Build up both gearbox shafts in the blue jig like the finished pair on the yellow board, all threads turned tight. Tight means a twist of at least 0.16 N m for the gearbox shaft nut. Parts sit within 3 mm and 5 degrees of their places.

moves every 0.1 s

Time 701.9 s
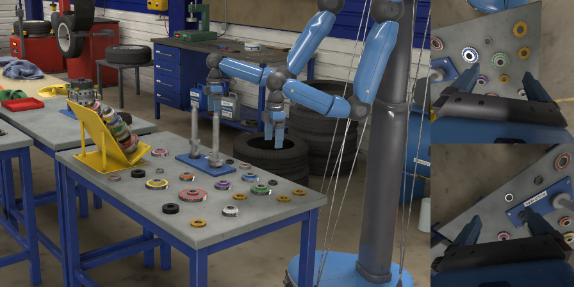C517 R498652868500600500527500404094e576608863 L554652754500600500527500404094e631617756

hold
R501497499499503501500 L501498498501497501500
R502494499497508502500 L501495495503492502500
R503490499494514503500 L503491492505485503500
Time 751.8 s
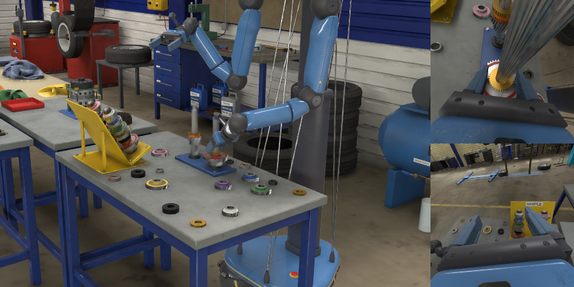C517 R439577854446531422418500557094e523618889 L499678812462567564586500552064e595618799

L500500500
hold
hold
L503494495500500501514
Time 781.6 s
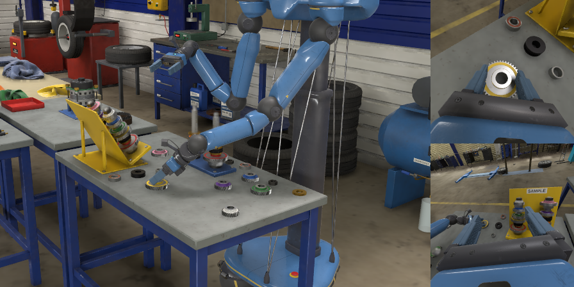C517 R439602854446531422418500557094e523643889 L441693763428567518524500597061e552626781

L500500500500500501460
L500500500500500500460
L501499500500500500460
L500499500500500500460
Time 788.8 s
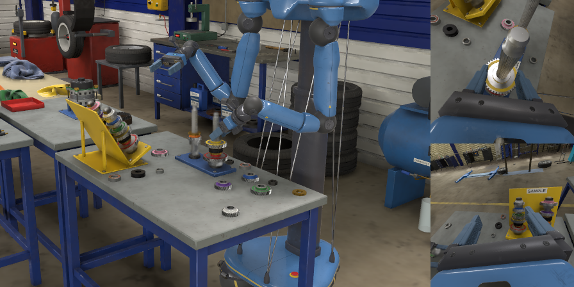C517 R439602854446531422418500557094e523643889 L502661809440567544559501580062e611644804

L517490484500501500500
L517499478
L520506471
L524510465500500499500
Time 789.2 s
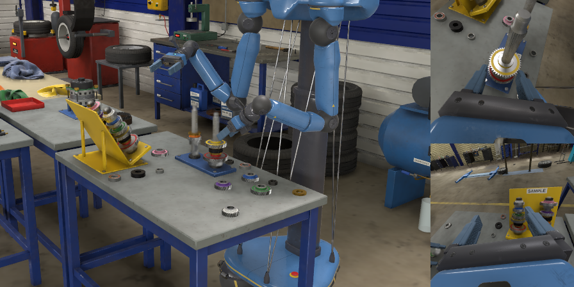C517 R439602854446531422417500557094e523643889 L510660799440567544560501580062e614643807

L526513462500499499500
L526515460500498499500
L526517460500497499500
L525519460499497499500
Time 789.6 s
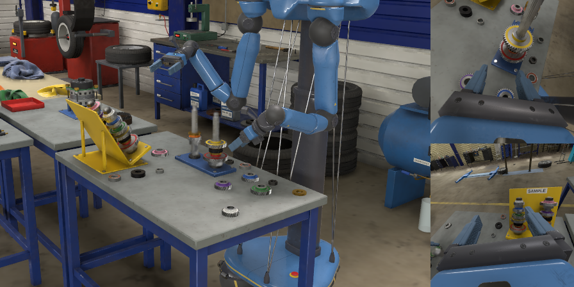C517 R439602854446531422417500557094e523643889 L521666782440567543558500581062e613643812

L525521460499496499500
L525522461500495499500
L525523462500495499500
L525523463499496500500
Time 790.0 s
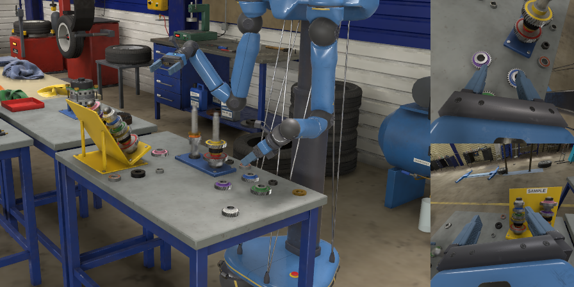C517 R439602854446531422417500557094e523643889 L533675765437567539553499585062e609643812

L522523467499497500500
L518523472500497500500
L513520481
L508517489500499500500
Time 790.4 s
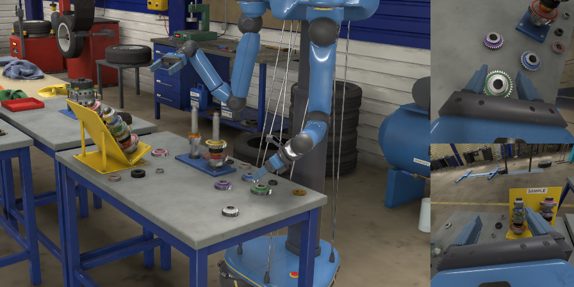C517 R439602853446531422417500557094e523643889 L540684754435567537549500587062e605644808

L504512495
L501507499
L500504500
hold
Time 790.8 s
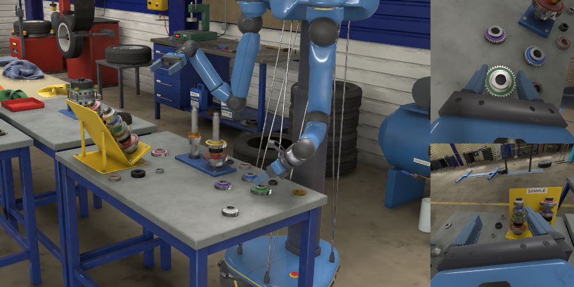C517 R439602854446531422418500557094e523643889 L542689752435567537549500587062e605644807

hold
L500499500
L500500500
L500505500
L500510500
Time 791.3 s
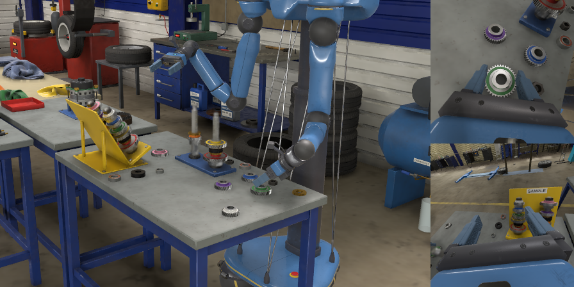C517 R439602854446531422418500557094e523643889 L542690752435567536549500587062e605644807

L500510500
L500506500
L500502500
L501501500
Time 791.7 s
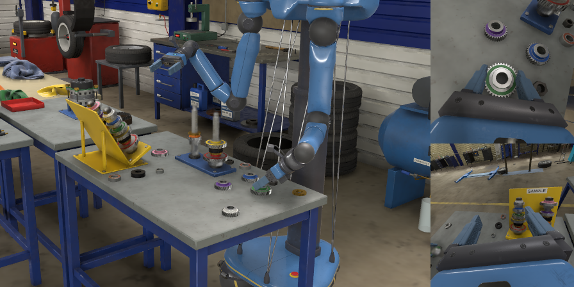C517 R439602853446531422418500557094e523643889 L542693752435567536549500587062e605644806

L501500500500500500460
L500500500500500500460
L500500500500500500460
hold
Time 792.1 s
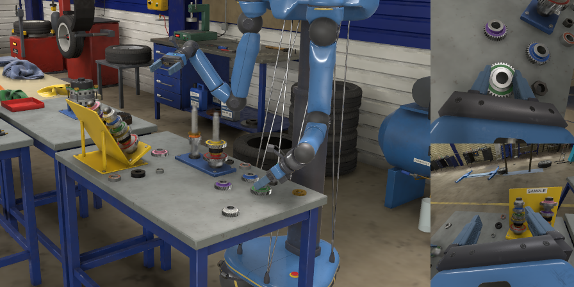C517 R439602854446531422418500557094e523643889 L542693752435567537549500587043e605644806

L500499500500500500460
L500499500500500500490
L500499500500500500490
L500499500500500500490
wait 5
L500491500
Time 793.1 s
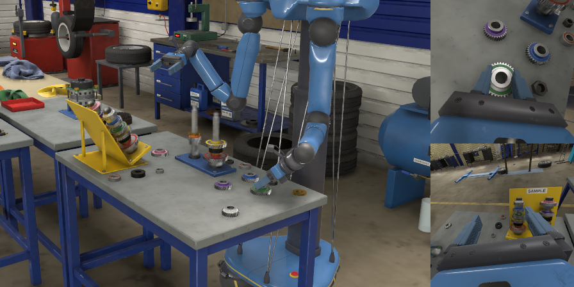C517 R439602853446531422418500557094e523643889 L542693752435567537549500587043e605644806

L499483501
L496475505500501500500
L493469509500502500500
L488464516500504500500
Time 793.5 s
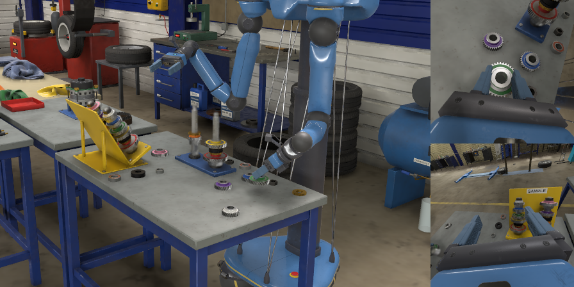C517 R439602853446531422418500557094e523643889 L539681755437568538551500586043e605644808

L483461521500505501500
L480459524500506501500
L479459526500506501500
L479459528500505501500
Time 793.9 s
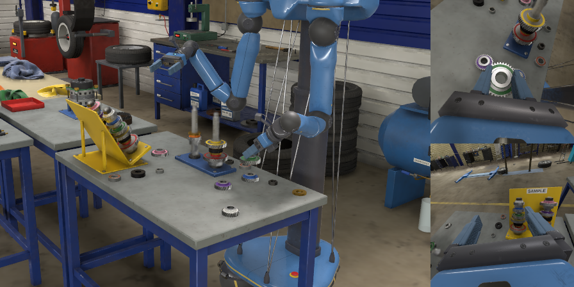C517 R439602853446531422418500557094e523643889 L530664766440568543558500581043e606644808

L479460529501505501500
L478460529501505501500
L478461529500504501500
L478462530500503500500
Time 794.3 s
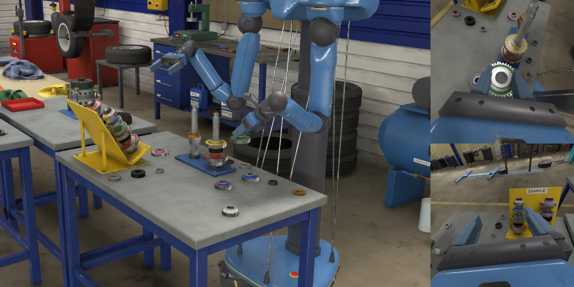C517 R439602853446531422418500557094e523643889 L521648779443568546563500578043e605644804

L478462531
L477463532501501501500
L477465533
L476467534500499501500
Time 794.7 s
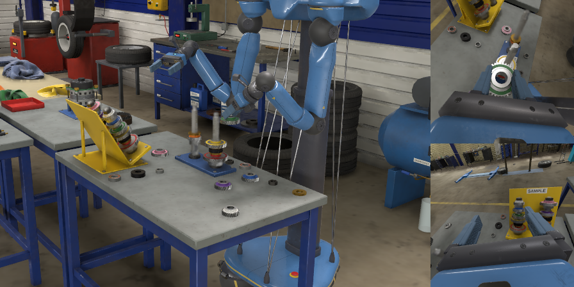C517 R439602853446531422418500557094e523643889 L511633793443567547564500577043e598644799

L476469535500498501500
L476476535501498501500
L478485532501497501500
L482493526500497501500
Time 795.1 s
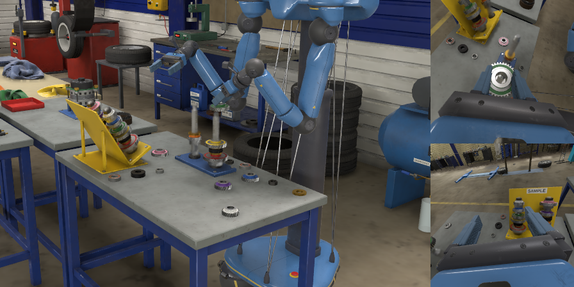C517 R438603854446531422418500557094e523643889 L501625808441567545561500579043e589643797

L487500519500497500500
L494504509
L498504502
L500502499
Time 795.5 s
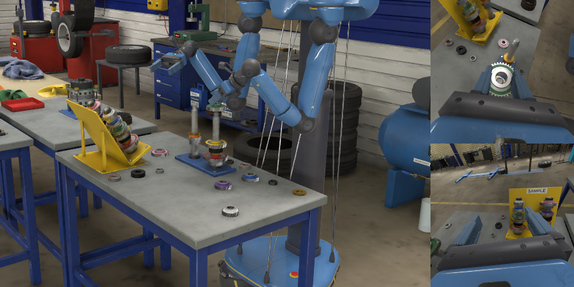C517 R439602854446531422418500557094e523643889 L498627812441567544560500580043e589643799

L501500499500500501500
hold
hold
L501504500
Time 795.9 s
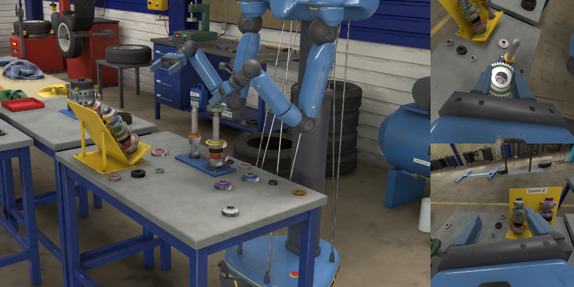C517 R439602854446531422418500557094e523643889 L498627812440567544560500580043e590643799

L501511500
L501514499
L501514499
L501514500
